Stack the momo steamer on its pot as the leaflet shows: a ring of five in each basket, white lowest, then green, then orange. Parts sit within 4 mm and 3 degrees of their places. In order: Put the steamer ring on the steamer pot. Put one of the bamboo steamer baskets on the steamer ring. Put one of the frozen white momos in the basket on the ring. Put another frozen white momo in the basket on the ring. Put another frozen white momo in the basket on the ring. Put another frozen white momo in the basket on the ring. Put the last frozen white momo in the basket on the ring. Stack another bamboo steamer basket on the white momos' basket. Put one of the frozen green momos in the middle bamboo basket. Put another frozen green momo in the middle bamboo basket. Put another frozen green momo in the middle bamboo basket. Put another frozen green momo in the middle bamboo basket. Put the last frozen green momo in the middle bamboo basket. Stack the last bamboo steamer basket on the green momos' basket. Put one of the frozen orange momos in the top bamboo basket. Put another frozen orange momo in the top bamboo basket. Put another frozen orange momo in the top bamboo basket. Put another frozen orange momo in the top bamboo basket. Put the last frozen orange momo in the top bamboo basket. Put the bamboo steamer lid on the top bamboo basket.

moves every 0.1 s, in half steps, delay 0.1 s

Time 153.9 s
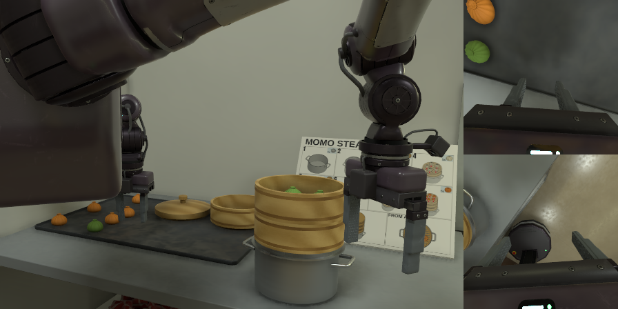C509 R551557395500600500538500407110e532466327 L428586525501600505598500482052e363489499

L408500545494508501500
L410500544495506503500e478494471
L417500540496504502500
L435502531498502501500
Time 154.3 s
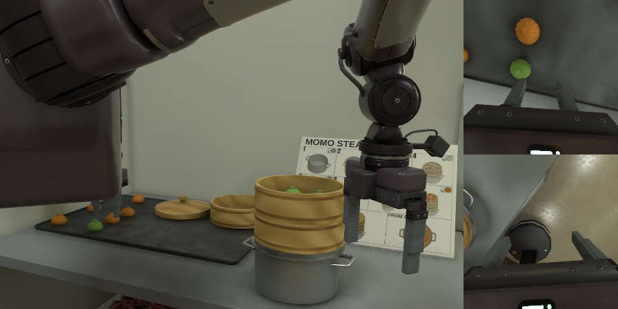C509 R551558395499600500538500407110e532467327 L409587535500600500597500477052e357487491

L455504521
L476504510
hold
L499498498
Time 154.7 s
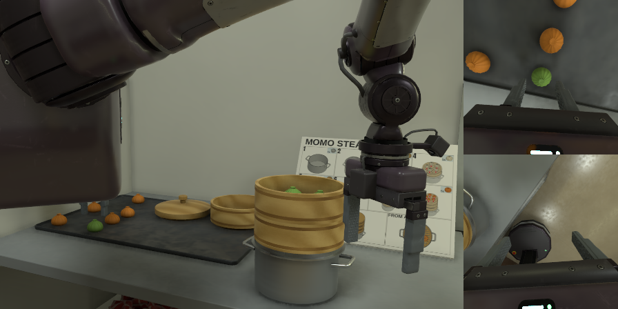C509 R551557395500600500538500407110e532467327 L403587539500600500597500477052e357486490

hold
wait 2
L500498496
L502498495
hold
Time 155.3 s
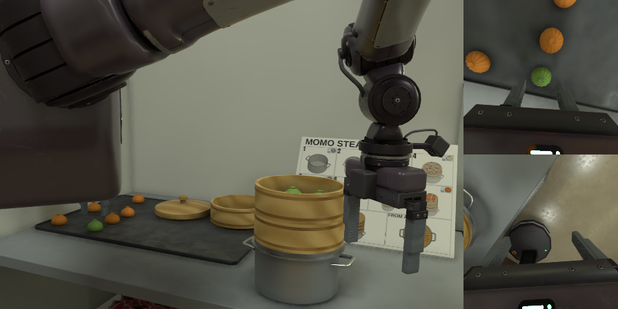C509 R551557395500600500538500407110e532467327 L403587538500600500597500477052e357486490

L500498496
hold
hold
L499514498
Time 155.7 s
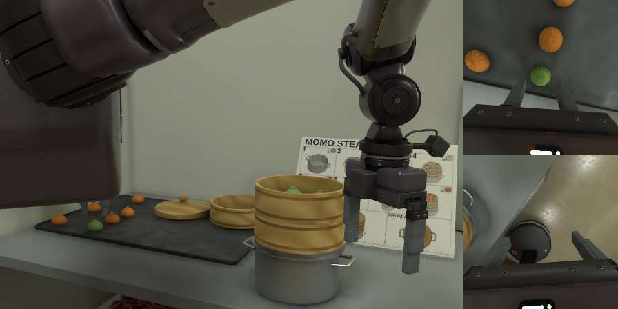C509 R551557395500600500538500407110e532467327 L403587538500600500597500477052e357486490

L499532498
L499538498e510516515
L499538498
L499530498
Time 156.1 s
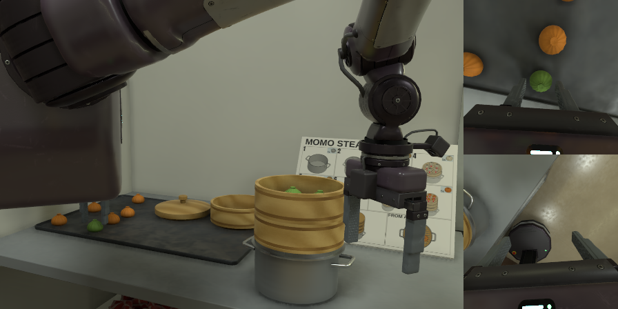C509 R551558395500600500538500407110e532467327 L403596538500600500597500477052e358488493

L497518499
L498508496
hold
hold
